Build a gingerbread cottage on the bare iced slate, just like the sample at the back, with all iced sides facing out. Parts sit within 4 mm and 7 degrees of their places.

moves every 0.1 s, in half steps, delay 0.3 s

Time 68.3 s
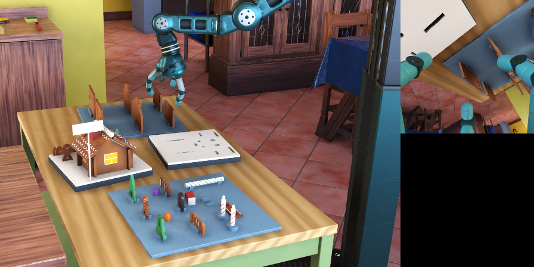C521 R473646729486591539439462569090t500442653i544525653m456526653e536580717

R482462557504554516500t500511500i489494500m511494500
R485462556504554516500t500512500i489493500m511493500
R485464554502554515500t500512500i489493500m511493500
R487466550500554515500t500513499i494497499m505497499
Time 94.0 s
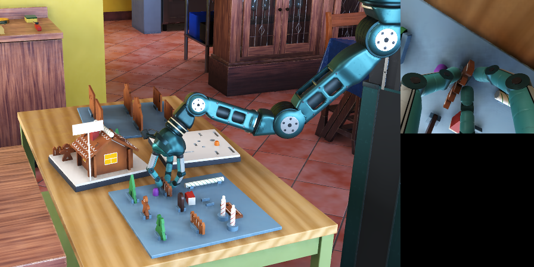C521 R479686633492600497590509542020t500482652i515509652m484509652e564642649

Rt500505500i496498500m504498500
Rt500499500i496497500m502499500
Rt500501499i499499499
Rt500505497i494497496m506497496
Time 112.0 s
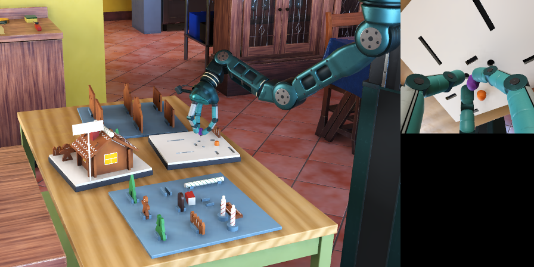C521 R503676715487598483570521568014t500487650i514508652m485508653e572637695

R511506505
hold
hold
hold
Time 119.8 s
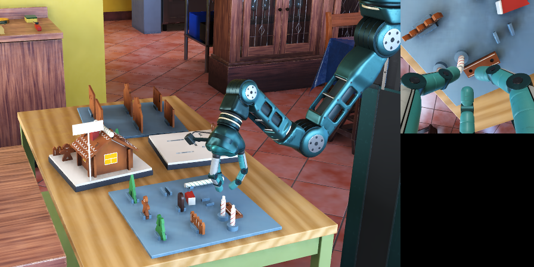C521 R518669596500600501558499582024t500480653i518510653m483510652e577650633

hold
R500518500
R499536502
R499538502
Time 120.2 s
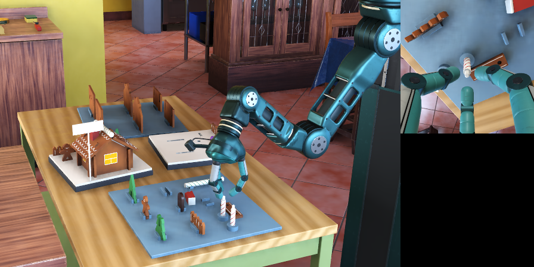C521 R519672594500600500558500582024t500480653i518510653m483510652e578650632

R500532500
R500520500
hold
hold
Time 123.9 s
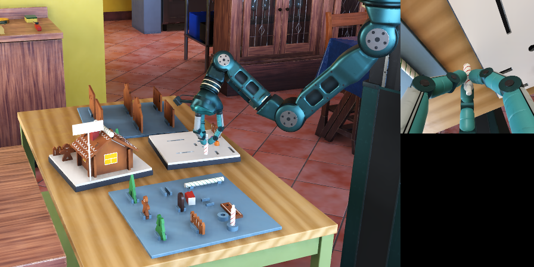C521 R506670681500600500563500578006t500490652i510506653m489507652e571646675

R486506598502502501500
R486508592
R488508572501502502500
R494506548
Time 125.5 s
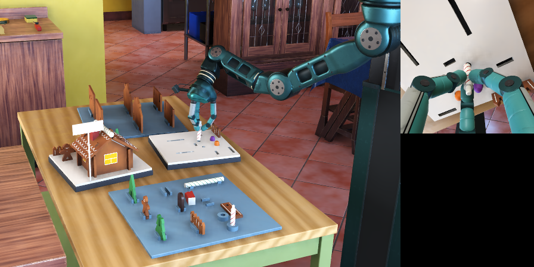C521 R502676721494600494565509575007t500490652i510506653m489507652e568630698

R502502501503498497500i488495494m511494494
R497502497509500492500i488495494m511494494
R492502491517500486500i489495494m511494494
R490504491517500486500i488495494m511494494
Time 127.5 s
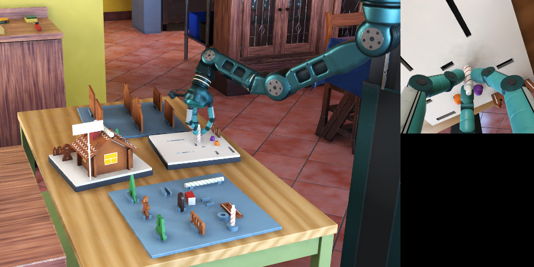C521 R501678721502600504565496576013t500487652i513507653m486508653e565629695

hold
hold
R500478500
R499456498
R498444485
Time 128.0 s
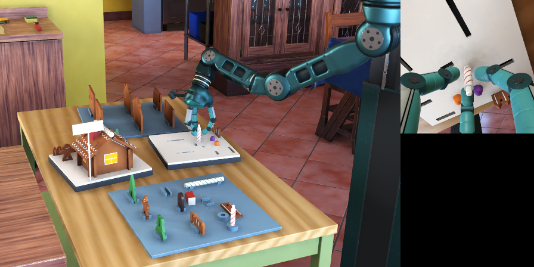C521 R501678721502600504565496576024t500480652i517510652m482510653e565629695

R497442468
R490440445501498498500
R481444425501496498500
R476452413501494498500
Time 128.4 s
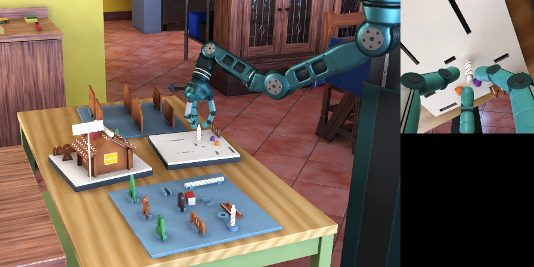C521 R501671719502600504565496576024t500480652i518510652m482510653e564628695

R474460406501492496500
R474468402501492498500
R476474401502492499500
R481480400502494499500
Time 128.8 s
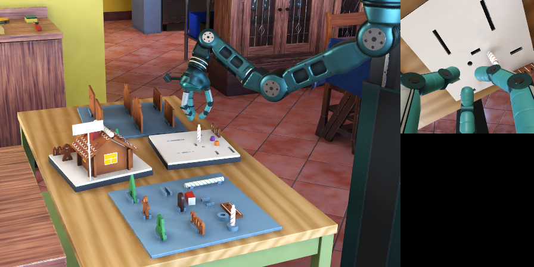C521 R497659704502600505563495577024t500480652i518510652m482510653e560628688

R485484399500494500500
R490488396500492500500
R494490396500492500500
R501492396500492500500
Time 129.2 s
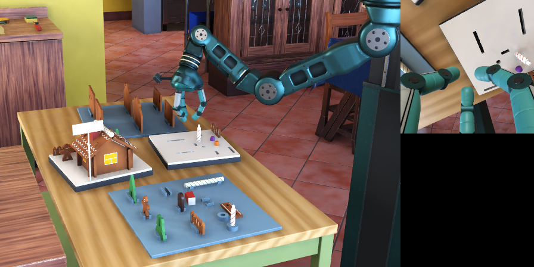C521 R492652683504600507559492581024t500480652i518510652m482510653e554627676

R507496395500492500500
R513498397498492501500
R519500399498492501500
R525502399498492501500
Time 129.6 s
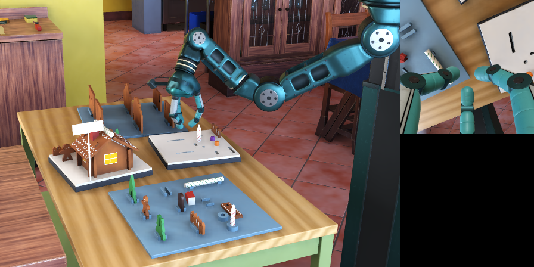C521 R490650660503600507554492584024t500480652i518510652m482510653e552628664

R529504400498492501500
R534510402498492499500
R540512404498492499500
R545514407498492501500
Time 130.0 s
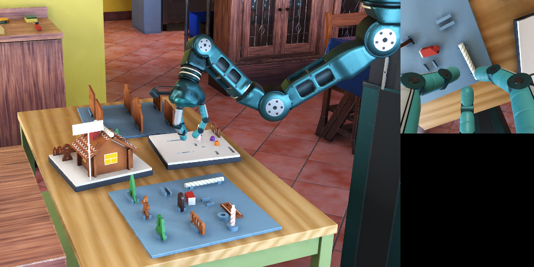C521 R494650637502600506548494587024t500480652i518510652m482510653e554631651

R550516411496492501500
R554522414496492501500
R556526415496492501500
R556532419496492501500
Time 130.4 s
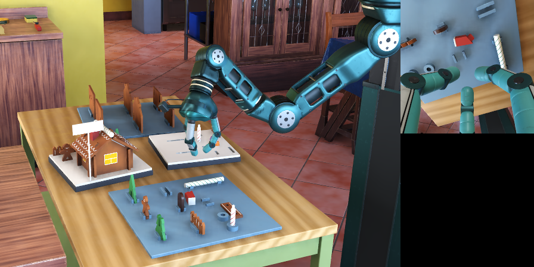C521 R502653615501600505543495590024t500480652i518510652m482510653e559636640

R557540423496494501500
R551548430496496499500
R542552440496496499500
R528548456
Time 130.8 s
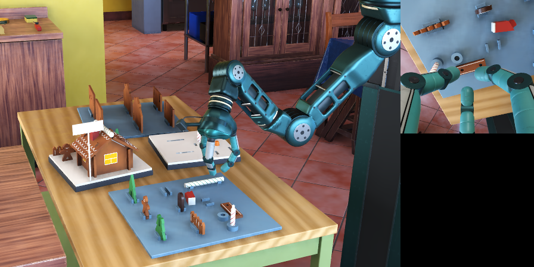C521 R514658597500600502537498593024t500480652i518510652m482510653e568642631

R515538471
R504520487
hold
R500500500
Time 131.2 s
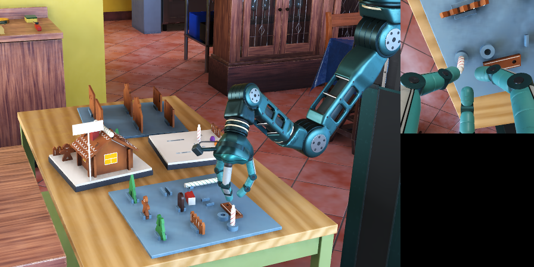C521 R524669583500600500535500594024t500480652i518510652m482510653e577648628

hold
R500502500
R500518500500498500500
R500534500
R502538501
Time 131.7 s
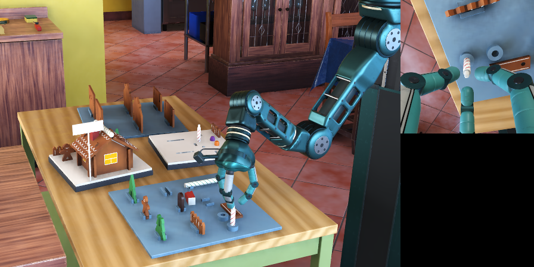C521 R524672581500600500535500594024t500480652i518510652m482510653e578648627

R500532500
R500520500
hold
hold
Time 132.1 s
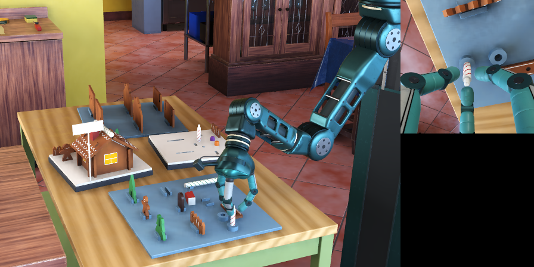C521 R524677581500600500534500594024t500480652i518510652m482510653e580650628

hold
Rt500505500i496498500m504497500
hold
Rt500505500m505497500
Rt500505500i496498500m505497500
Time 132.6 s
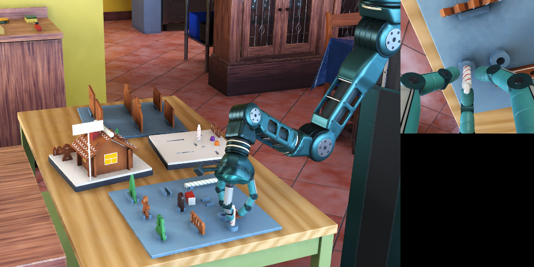C521 R524680581500600500534500594024t500480652i518510652m482510653e581651629

Rt500505500i496498500m505497500
Rt500505500i496498500m505497500
Rt500501500i498499500m501499500
Rt500504498i495497497m506497496
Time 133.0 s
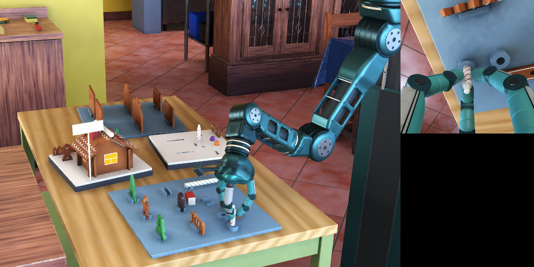C521 R524680581500600500534500594012t500487653i513508652m488507653e581651629

Rt500508496i490494494m511494493
Rt500511493i486492491m515492490
R500490500t500511494m514492492
R500472500
R497464518500504500500t500510495
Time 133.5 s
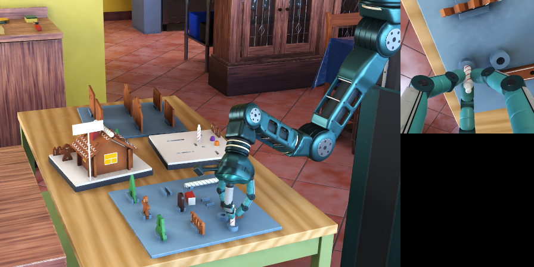C521 R524680581500600500534500594008t500488653i512507652m490506652e581651629

R493474550500508500500i488493493
R489484578500514500500
R485488596501520498500
R485490602501524498500
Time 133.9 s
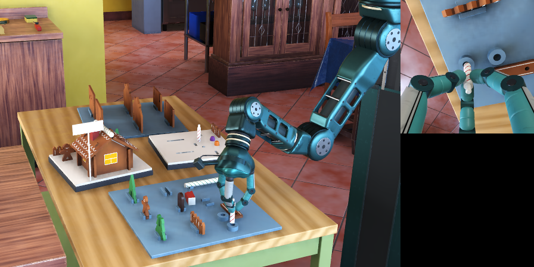C521 R524675583500600500535500594007t500489652i511506652m490506652e580650629

R485492604500526500500
R485492604502528501500
R485494604502530499500
R483496602502530501500
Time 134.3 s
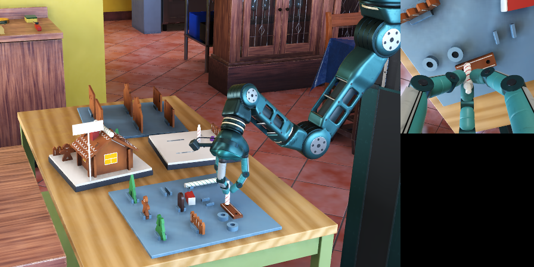C521 R521672602500600499548500588007t500489652i511506652m490506652e580653638

R483496604502530501500
R485498604501530498500
R485498604500530500500
R485498604502532501500
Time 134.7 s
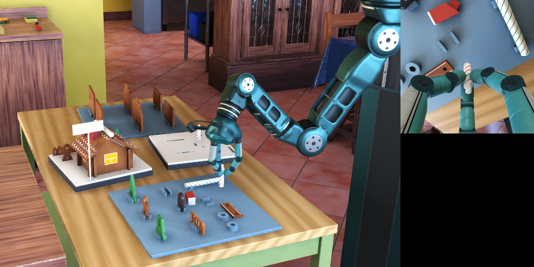C521 R518671625500600499566501575007t500489652i511506652m490506652e580655647

R485498602502532501500
R483498602502530501500
R483500604502530501500
R483500604500530500500
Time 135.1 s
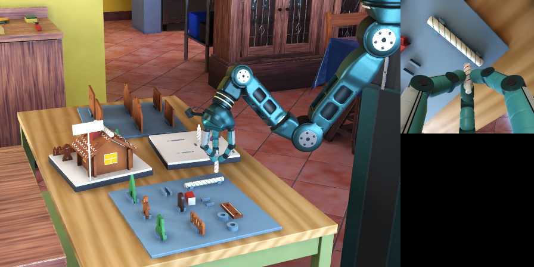C521 R514670649500600499582500557007t500489652i511506652m490506652e580655657

R485500604500528500500
R485502604502528501500
R483502604502528501500
R486504600502526501500
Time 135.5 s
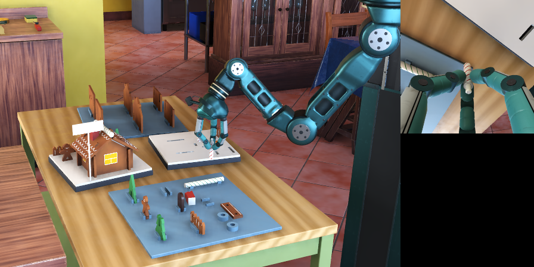C521 R511670671500600499593500537007t500489652i511506652m490506652e578653666

R485506596502524501500
R487508582502518501500
R492510560502510501500
R495506536
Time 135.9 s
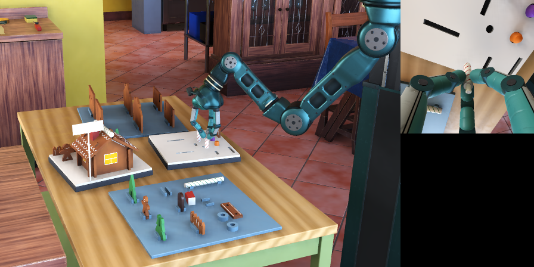C521 R508671694500600499599500517007t500489652i511506652m490506652e576649676

hold
hold
hold
hold
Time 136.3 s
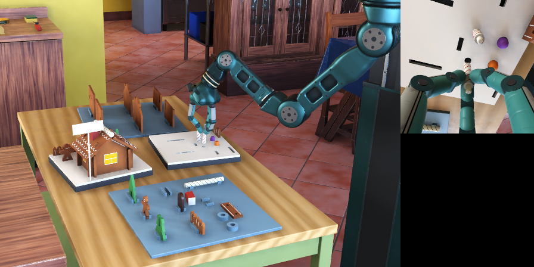C521 R506673708500600500600500508007t500489652i511506652m490506652e574646682

R501508502494500505500t500509496m512493493
R505514506489500509500t500508496i489493494m511493493
R505514504487502509500i490493494
R504512501489500509500t500508496i490494494m510494494
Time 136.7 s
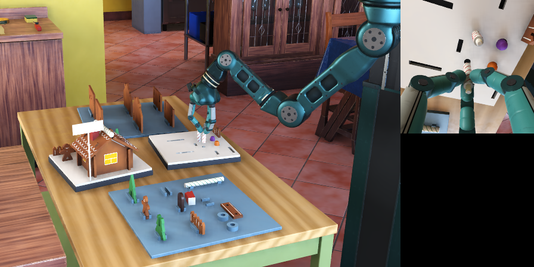C521 R506673708500600500600500508007t500489652i511506652m490506652e575646682

R502510501
R500508500498500501500i491494494
R502506501t500507496i491494494
R503504503
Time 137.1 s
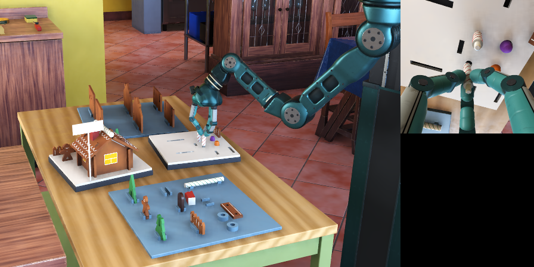C521 R506676709493599492600507507007t500489652i511506652m490506652e578648683

R501502502502500499500i491494495
R500502500506500495500
R495502494514500490500
R491502489519500485500
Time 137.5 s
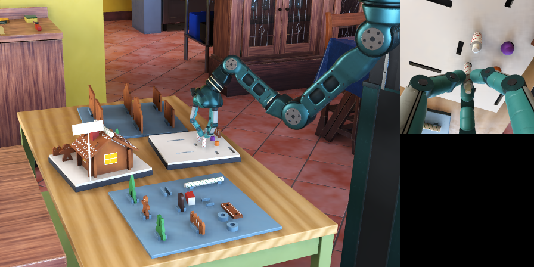C521 R506677709493599491599508507007t500489652i511507651m490506652e579648683

R492504491514500490500
R497506495
hold
R500502500
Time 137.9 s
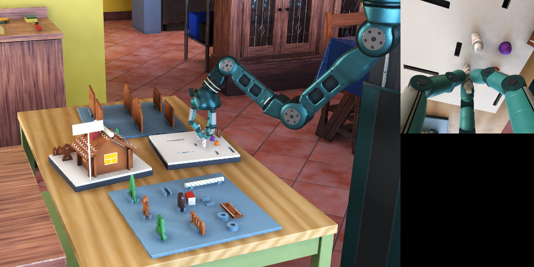C521 R506678709500600500600500507007t500489652i511507652m490506652e576647681

hold
hold
R500500500t500505497i493495496m507496496
Rt500502499i498498499m502499499
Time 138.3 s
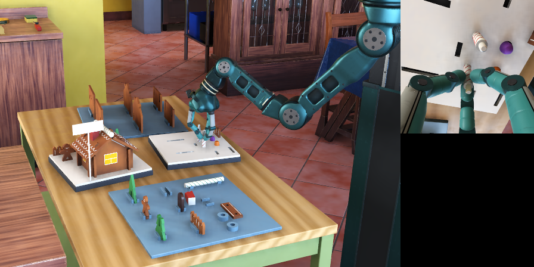C521 R506678708501600502600499507007t500489652i511507652m490506652e576647680

Rt500499500i501500500m499500500
Rt500499500i501501500
Rt500498500i502501500m499501500
Rt500498500i502501500m498501500
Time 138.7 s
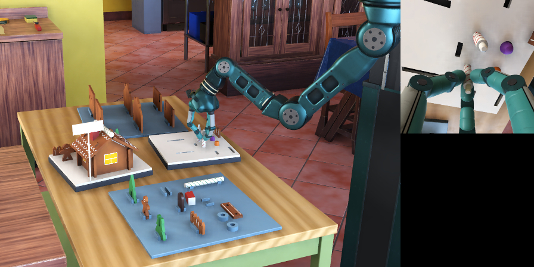C521 R505678708501600502600498507008t500488652i512507652m490506652e576647680

Rt500494500i505503500m494504500
Rt500494500
Ri503502500
hold
hold
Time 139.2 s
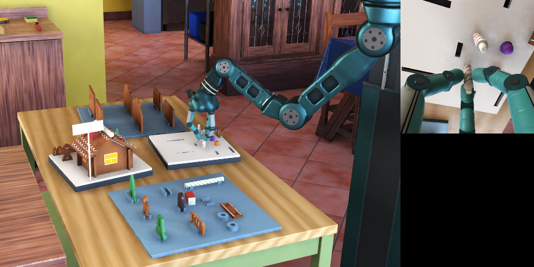C521 R505678708501600502600498507015t500485652i515508652m487507652e576647680

hold
R500478500
R500458500501498498500
R497458497507490498500
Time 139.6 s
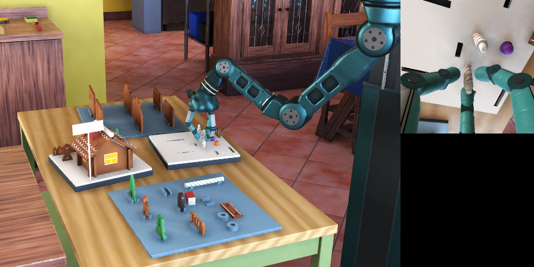C521 R505678708501600502600499507023t500480652i518510652m483510652e576647680

R490468491516480496500
R482476484525470495500
R473482479529460494500
R466484475533456494500
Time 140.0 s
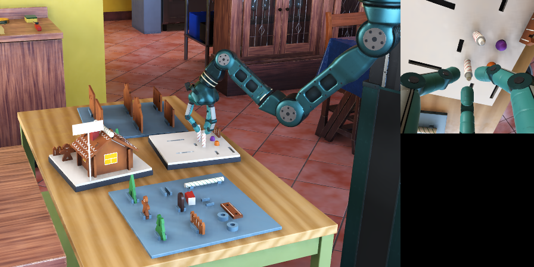C521 R505671708502600506599497512023t500480652i518510652m483510652e573645681

R463486472535456494500
R460490467533456494500
R456492466533456494500
R456494466533456495500
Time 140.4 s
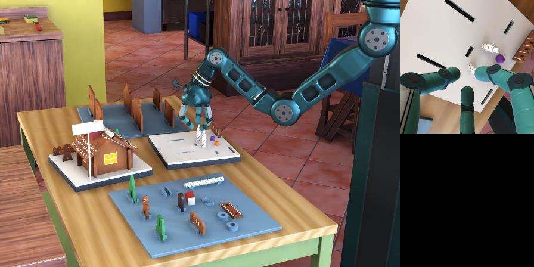C521 R498667704501596529591487540023t500480652i518510652m483510652e568643676

R458498468533454495500
R459502471533454494500
R463504472533456494500
R470508476533458495500
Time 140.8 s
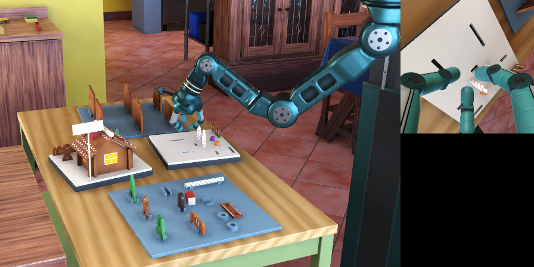C521 R489665697492585552572470562023t500480652i518510652m483510652e564641668

R477510480530460497500
R487510488524468497500
R494508494516478496500
R497504497507490498500
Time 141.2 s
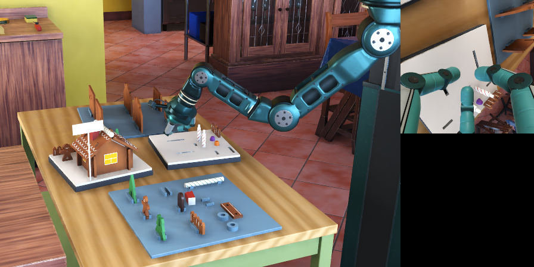C521 R480666692476571566548449572023t500480652i518510652m483510652e563641661

hold
hold
R500500500500500500500
Rt500499501i501500501m499501500
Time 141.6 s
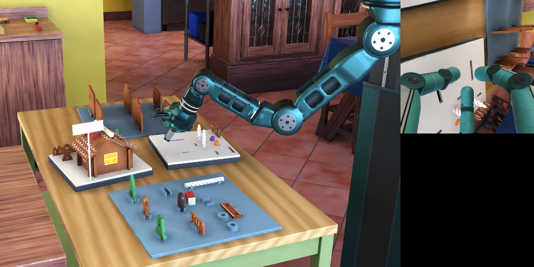C521 R479667691468564569537441572023t500480652i518510652m483510652e565644659

Rt500486504i512507504m488507503
Rt500458505i537521504m462522504
Rt500430493i559534494m441534494
Rt500430482i562536485m438536485
Rt500452480i546527480m454527480
Rt500477486
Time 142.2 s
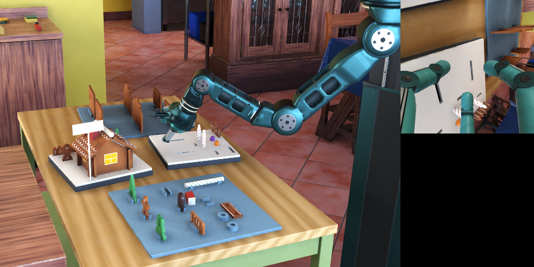C521 R479667691468564569537441572073t500454658i538522657m462522657e565644659

hold
hold
Rt500495495
Rt500499498
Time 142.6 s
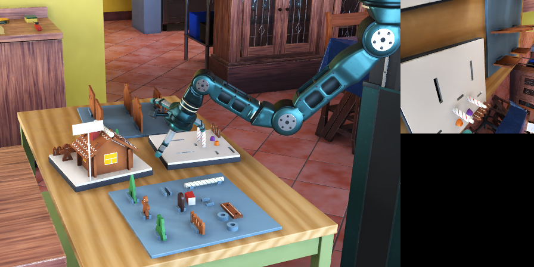C521 R479667691468564569537441572148t500399641i593553639m407554639e565644659

hold
R500498500t500505504i497498501m503498501
R502492494504492499500t500511509i492495505m508495505
R502482488511484497500t500512510i489494508m511494508
R504476480516478495500t500511508i489494508m511494508
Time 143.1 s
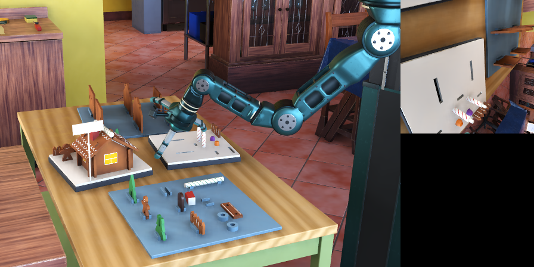C521 R479667691468564569537441572148t500392636i594554638m405555637e565644659

R506470475521474494500t500510506i489494508m510494507
R508470467523472494500t500510506i490494508m511494508
R509472463523470493500t500508505i491495506m510494506
R511476457524468491500t500507503i490494503m509495504
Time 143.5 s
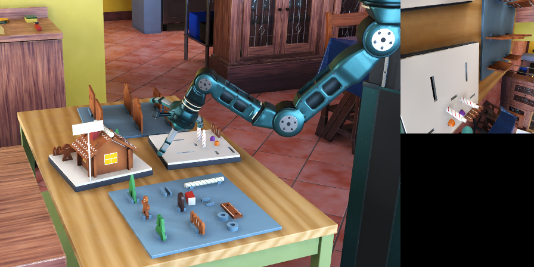C521 R479664688462560570528435571148t500404646i584549645m415549644e566645658

R512480455523468493500t500507502i488493502m510494502
R513482452523468493500t500507501i490494500m509495501
R514482448523468493500t500506500i490494500m511494500
R513486443525468493500t500506500i491495500m510494500
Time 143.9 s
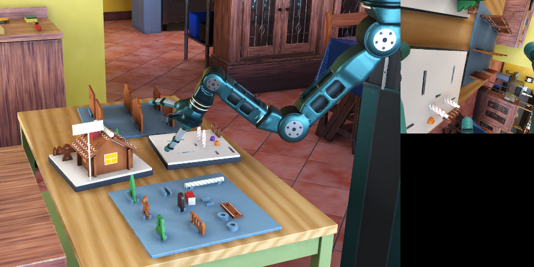C521 R480657680448550569508422563148t500415652i572542652m427542652e569647653

R514490441525470493500t500509500i490494500m510494500
R514494440523470493500t500509500i490494500m510494500
R515494438523468493500t500509500i490494500m510494500
R516498436523468493500t500508500i490494500m510494500
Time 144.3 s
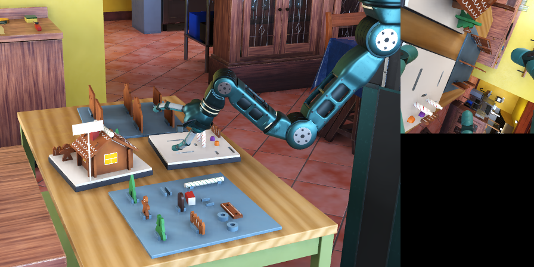C521 R483653669434541562490412547126t500424653i559534653m440535653e574650648

R514498433523468493500t500508500i490494500m510494500
R515502431523468493500t500509500i490494500m510494500
R515504431523468493500t500509500i490494500m510494500
R514506429525468493500t500510500i489494500m510494500
